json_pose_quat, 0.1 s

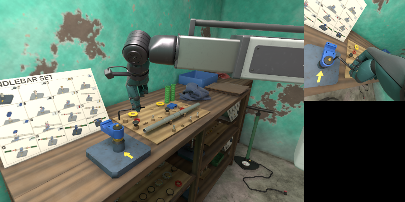R 523 408 189, -12 -13 -98, 96 -28 -8, 0, tips 15 39 122, 24 55 121, 7 55 123, -8 28 65, -17 31 57. Base. Camera 16 683 433, 78 -52 -36, -55 -84 2
{"arm": {"position": [0.523, 0.408, 0.189], "rotation": [0.018, 0.794, 0.601, -0.088], "gripper": 0.000, "thumb": [0.015, 0.039, 0.122], "index": [0.024, 0.055, 0.121], "middle": [0.007, 0.055, 0.123], "ring": [-0.008, 0.028, 0.065], "little": [-0.017, 0.031, 0.057]}, "base": [0.000, 0.000, 0.000]}

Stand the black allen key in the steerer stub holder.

{"arm": {"position": [0.522, 0.399, 0.198], "rotation": [-0.021, 0.780, 0.607, -0.152], "thumb": [0.016, 0.052, 0.116], "index": [0.022, 0.049, 0.119], "middle": [0.006, 0.048, 0.120], "ring": [-0.008, 0.028, 0.064], "little": [-0.016, 0.031, 0.058]}}
